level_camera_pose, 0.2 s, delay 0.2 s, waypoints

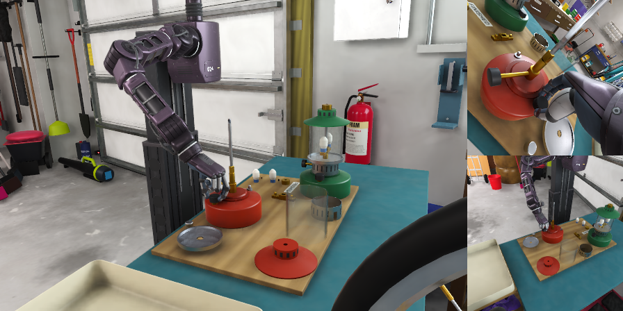R -66 367 898, -1 100 1, 96 1 -27, 22, tips 12 21 105, 21 56 106, 5 57 106, -8 33 55, -18 33 50. Base. Camera 1281, -1 28 96, 100 4 0
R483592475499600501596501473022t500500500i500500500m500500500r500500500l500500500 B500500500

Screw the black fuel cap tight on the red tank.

R483592474499600500589501455005t502519494i498490497m499489496r500500497l501500498
